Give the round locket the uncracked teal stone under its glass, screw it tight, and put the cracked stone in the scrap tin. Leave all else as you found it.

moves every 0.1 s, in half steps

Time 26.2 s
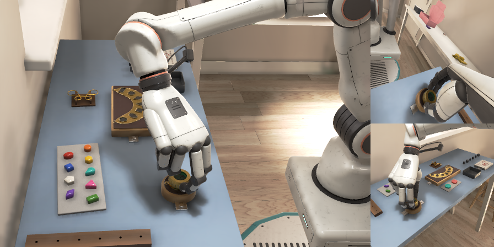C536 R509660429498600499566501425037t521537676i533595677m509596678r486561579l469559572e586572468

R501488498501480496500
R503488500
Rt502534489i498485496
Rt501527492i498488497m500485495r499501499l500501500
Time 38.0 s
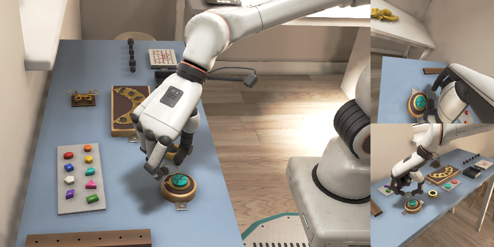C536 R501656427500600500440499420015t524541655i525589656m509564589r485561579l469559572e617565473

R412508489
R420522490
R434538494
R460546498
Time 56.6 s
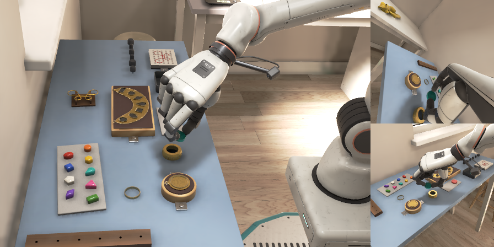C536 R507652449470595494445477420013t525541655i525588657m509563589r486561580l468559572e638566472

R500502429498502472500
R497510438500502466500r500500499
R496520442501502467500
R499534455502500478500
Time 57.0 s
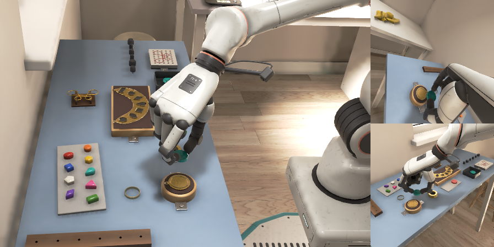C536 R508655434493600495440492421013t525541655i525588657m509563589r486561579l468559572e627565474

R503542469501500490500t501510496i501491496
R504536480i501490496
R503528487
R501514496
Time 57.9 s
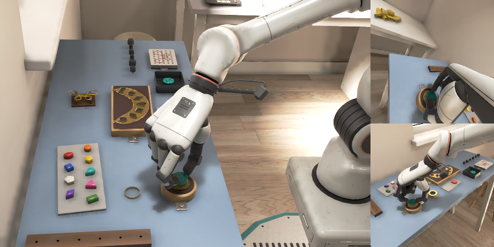C536 R509663429497600496440495420014t524541655i525588657m509564590r486561580l469559572e622565474

hold
R500498503
hold
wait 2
R500504500
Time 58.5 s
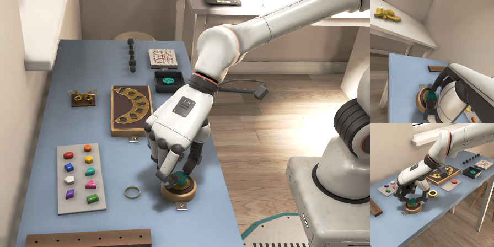C536 R509663429497600496440495421014t524541655i525588657m509564590r486561580l469559573e622565474

R498508499
R500508500
R500504500
R500502500
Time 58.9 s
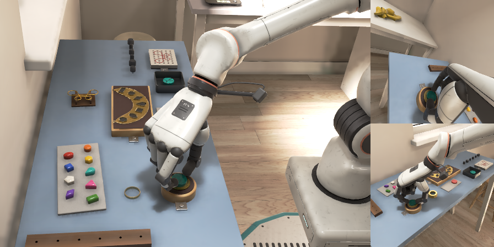C536 R508665429497600496440495420014t524541655i525588657m509564590r486561580l469559573e621565474

hold
R502502501t501507498i501495498
R503502503t501508497i501494497
Ri501493497m500500499r500500499
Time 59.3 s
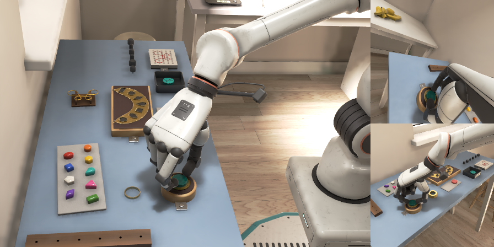C536 R508665429497600496440495420013t524541655i525588657m509564590r486561580l469559573e621565474

R500502500t501509497i501492496
Rt501510497i502491496
Rt501510496
Rl500500499
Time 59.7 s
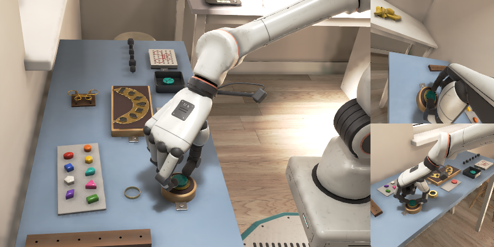C536 R508665429497600496440495421013t525541655i525588657m509564589r486561580l469559572e621565474

hold
Rt501508498i501493497
Rt500503499i500497499l500500501
Rt500499500i500501500
Rt500498500i500502500
Rt500498500i500503500
Rt500497500i500503500l501500500
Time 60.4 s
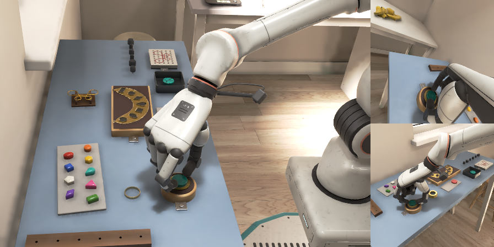C536 R508665429497600496440495420016t524540655i525590657m509564589r486561580l468559573e621565474

R502496501t499495500i499507500m500499503r500499502l501499502
R502482501t499492501i499509500m500499508l500500504
R496468502t499496500i498507499m500497510r500497508l501499505
R473464498i499503499m500499510r500498506l501499504
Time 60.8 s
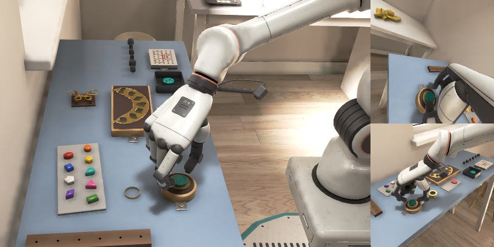C536 R508662429497600496440495420026t523533655i524599657m509562597r486559583l468558576e622565474

R447470492501500498500m500500508l502496505
R422484487504500495500r500500503l501497505
R411498485505500497500r500500503l501498504
R419516487m500500501r500500503
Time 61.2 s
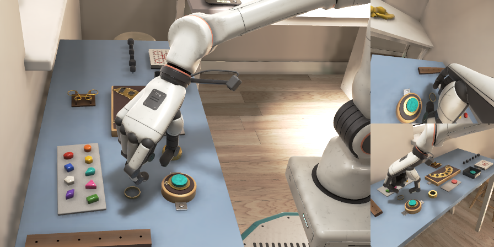C536 R493658426500600498440499420026t523533655i523599656m509562604r486558589l470555582e607566471

R437526488502500501500m500500501r500500503l500501502
R465536494r500500503
R490536499
R502522501
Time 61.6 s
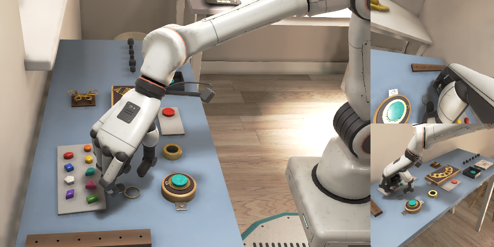C536 R484666425500600500440500420026t523533655i523599656m509562605r486558593l469555584e596569470

Rr500499501
R503498503
hold
R502502501
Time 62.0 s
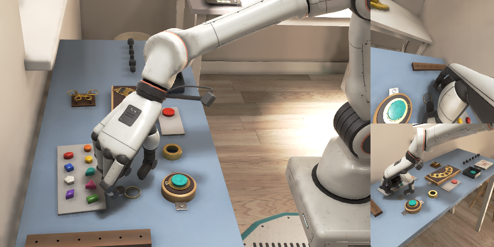C536 R484667425499600499440499420026t523533655i523599656m509562605r486557594l469556584e596568470

R503512500
R506524500
R504526501
R503518503500500500500
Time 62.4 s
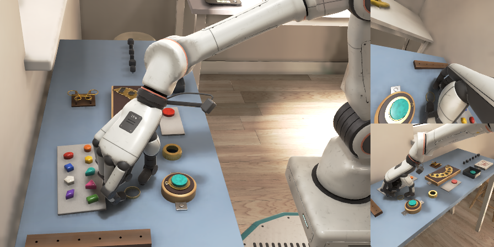C536 R484671425499600499440499420026t523533655i523599656m509562605r486557594l469556584e595569470

R503510503
hold
hold
hold
Rt501506500i501495500
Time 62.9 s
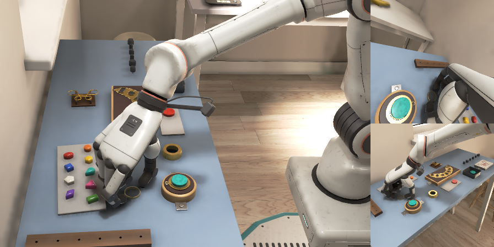C536 R484673425499600499440499420026t523534655i523599656m509562605r486557594l469556584e595569469

R499496502
Rt501505500i501495500
Rt500503500i500495500
Ri500495500
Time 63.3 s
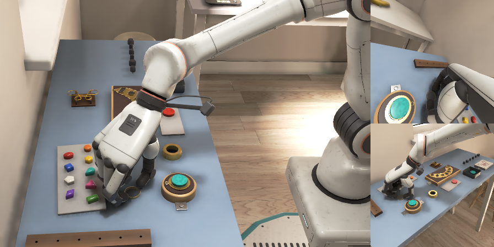C536 R484672425499600499440499420016t524540655i524592657m509562605r486557594l469556584e594569469

Rt500502500i500495500
Rt500502500i500495500
Rt500503500i500495500
Rt500500499i500499499
Rt501502498i501497498m500500498r500501498l501500499
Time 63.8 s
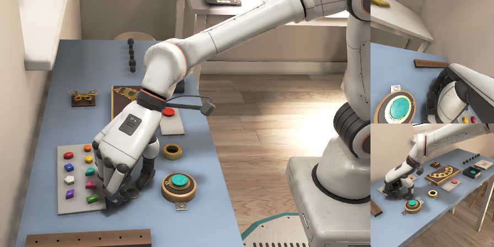C536 R484672425499600499440499420013t524541655i525589657m509562605r486557594l470556584e594569470

Rt501504497i501495497m500499495r500500496l501501496
Rt501505498r500500496
Rt500507498i501493497m500500495r500500496l501501496
Rm500500495r500500496l501501497
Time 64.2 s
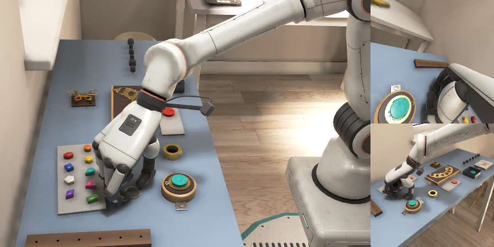C536 R484672425499600499440499420013t524541654i525589656m509561599r486557589l470557580e594569469

R502496501i501493498r500500496l500501497
R502494501m500500496r499501496l500501497
R502494501m500500496r499501496l500501497
R502494501
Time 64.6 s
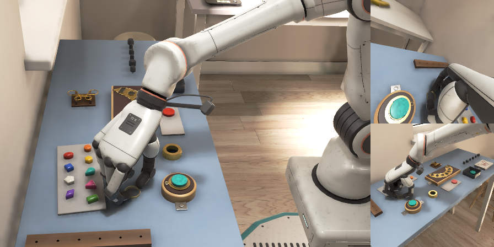C536 R484672425499600499440499420013t524541655i525589657m509561593r486558584l470558576e595569470

R502494501m500501496r500501496l500501497
R503492500
R503488500
R502480501m500502498r500502499l500500499
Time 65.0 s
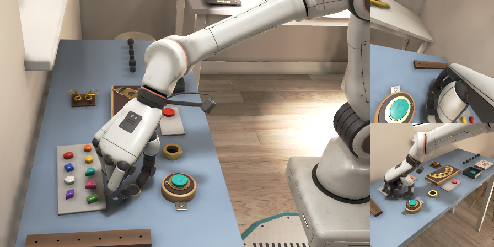C536 R484670425499600499440499420013t524541655i525589657m509562590r486558581l469559573e595569470

R502472501
R502468501
R500474500r499502499
hold
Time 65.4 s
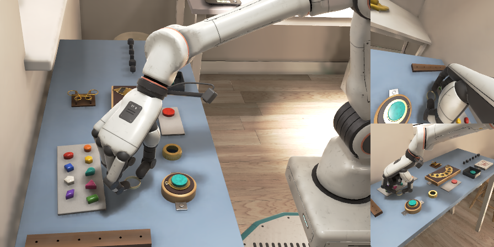C536 R484664425499600499440499420014t524541655i525589657m509564589r486561580l469559573e597568470

R502498501
hold
hold
R517472504
R536450507
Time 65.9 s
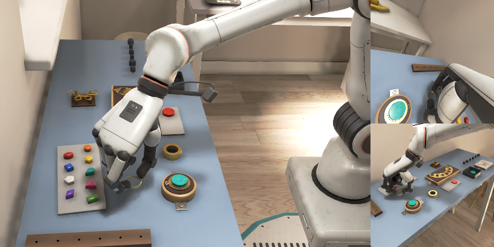C536 R485663425500600499440499420014t524541655i525589657m509564589r485561580l469559572e599568470

R566456511
R591484516
R592500515
R578506513
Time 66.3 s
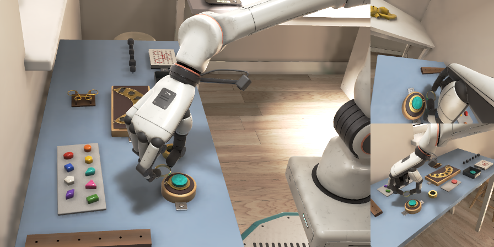C536 R502658428498600499439498420014t524541655i525589657m509564589r485561579l469559572e616565473

R550518508
R527526505
R510526503
R503518503
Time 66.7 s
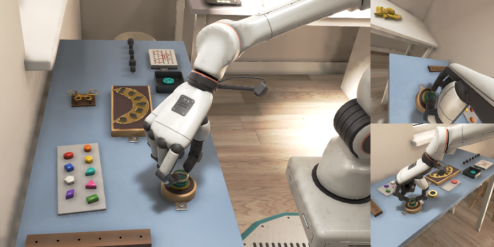C536 R509662429499600499440499420014t524541655i525589657m509564589r485561579l469559572e622565474

R502510501
hold
hold
Rt501505499i501495498
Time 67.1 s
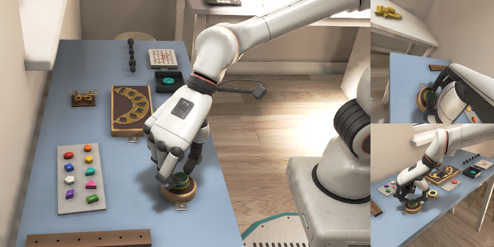C536 R509663429499600499440499420014t524541655i525589657m509564589r485561579l469559572e621565474

R500500500t500502499i500498499
Rt500499500i500501500
Rt500498500i500502500
Rt500498500i500503500
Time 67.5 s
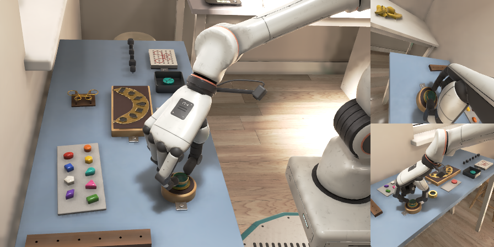C536 R509664429499600499440499420016t524540655i525590657m509564589r485561579l469559572e621565474

R502496501t499496500i499506500m500499504r500499502l500499502
R502484501t499492501i499510500m500499508r500500505l500499504
R500468500t499495500m500499508r500499506l501498504
R499454502m500500509r501495507l502498508
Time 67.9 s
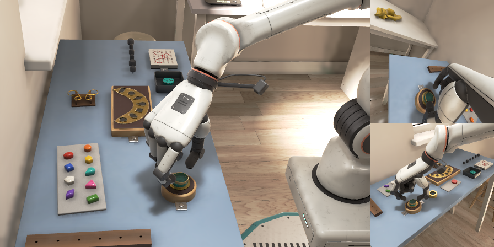C536 R509659429499600499440499420027t523533655i524600657m509563597r486560585l469557577e622565474

R500448503i500501499m500500508r500496506l501498506
R502462501m500499507r500499506l500500504
Rr500501505l500500503
Rr500500503
